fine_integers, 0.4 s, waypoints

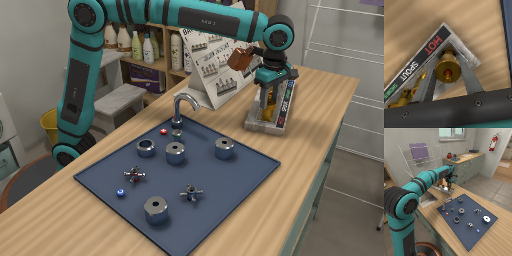R 787 -138 91, 0 0 -100, -77 -64 0, 44. Base. Camera 567 -1078 652, -2 82 -58, 100 2 -1
78680,-13786,9066,-28434,13347,13,4407,0,0,0

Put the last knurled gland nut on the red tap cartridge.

78680,-13786,8266,-28436,13346,21,3407,50,6,-1
